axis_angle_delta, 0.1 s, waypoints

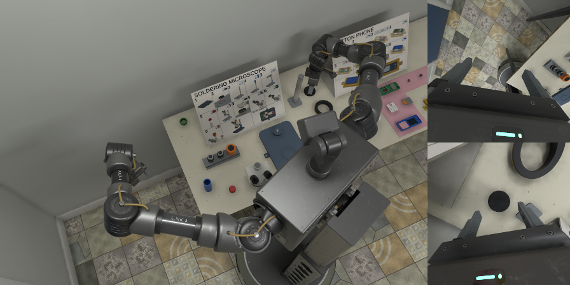R 428 -583 63, 0 0 -100, -50 87 0, 80. L 564 387 280, 0 0 -100, 0 -100 0, 110. Base. Camera -78 464 1704, 34 -27 -90, -70 -71 -6

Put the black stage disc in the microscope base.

right position: 0.0 0.1 -4.3; rotation: -0.11 -0.99 0.03 0.5
left position: 0.0 0.0 0.0
base: 0.0 0.0 0.0
